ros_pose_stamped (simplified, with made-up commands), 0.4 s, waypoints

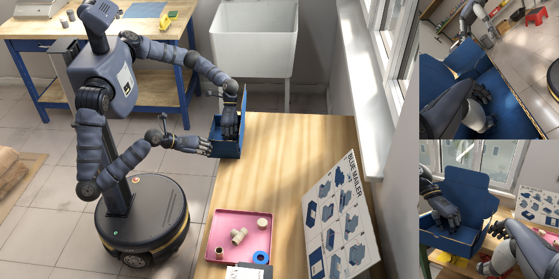R 443 -158 878, 30 44 -84, 95 -9 29, 70, tips 15 5 124, 21 90 126, 4 89 125, -12 90 122, -27 90 109. L 530 22 798, 1 -2 -100, 3 100 -2, 30, tips 14 -25 124, 21 -69 125, 4 -70 125, -12 -70 122, -27 -72 109. Base. Camera 742 -1330 1961, -16 74 -65, 99 14 -9
right_pose: {position: {x: 0.4432, y: -0.1584, z: 0.8778}, orientation: {x: -0.687, y: -0.671, z: -0.275, w: 0.054}}
right_gripper: {position: 0.0696}
right_thumb: {thumb_x: 0.0150, thumb_y: 0.0047, thumb_z: 0.1245}
right_index: {index_x: 0.0210, index_y: 0.0896, index_z: 0.1255}
right_middle: {middle_x: 0.0040, middle_y: 0.0890, middle_z: 0.1251}
right_ring: {ring_x: -0.0123, ring_y: 0.0896, ring_z: 0.1216}
right_little: {little_x: -0.0269, little_y: 0.0896, little_z: 0.1090}
left_pose: {position: {x: 0.5297, y: 0.0218, z: 0.7976}, orientation: {x: 0.013, y: 1.000, z: -0.009, w: 0.003}}
left_gripper: {position: 0.0298}
left_thumb: {thumb_x: 0.0138, thumb_y: -0.0247, thumb_z: 0.1239}
left_index: {index_x: 0.0209, index_y: -0.0693, index_z: 0.1252}
left_middle: {middle_x: 0.0042, middle_y: -0.0696, middle_z: 0.1255}
left_ring: {ring_x: -0.0124, ring_y: -0.0698, ring_z: 0.1215}
left_little: {little_x: -0.0272, little_y: -0.0720, little_z: 0.1090}
base: {forward: 0.0000, left: 0.0000, turn_left: 0.000}

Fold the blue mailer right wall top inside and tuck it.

right_pose: {position: {x: 0.4578, y: -0.1320, z: 0.8829}, orientation: {x: -0.594, y: -0.766, z: -0.245, w: 0.027}}
right_gripper: {position: 0.0698}
right_thumb: {thumb_x: 0.0150, thumb_y: 0.0045, thumb_z: 0.1245}
right_index: {index_x: 0.0218, index_y: 0.0901, index_z: 0.1255}
right_middle: {middle_x: 0.0040, middle_y: 0.0886, middle_z: 0.1252}
right_ring: {ring_x: -0.0123, ring_y: 0.0887, ring_z: 0.1216}
right_little: {little_x: -0.0271, little_y: 0.0909, little_z: 0.1089}
left_pose: {position: {x: 0.5301, y: 0.0225, z: 0.7906}, orientation: {x: 0.014, y: 1.000, z: -0.012, w: 0.002}}
left_gripper: {position: 0.0282}
left_thumb: {thumb_x: 0.0124, thumb_y: -0.0257, thumb_z: 0.1244}
left_index: {index_x: 0.0211, index_y: -0.0699, index_z: 0.1252}
left_middle: {middle_x: 0.0042, middle_y: -0.0695, middle_z: 0.1255}
left_ring: {ring_x: -0.0124, ring_y: -0.0705, ring_z: 0.1215}
left_little: {little_x: -0.0272, little_y: -0.0722, little_z: 0.1090}
base: {forward: -0.0001, left: 0.0000, turn_left: 0.000}
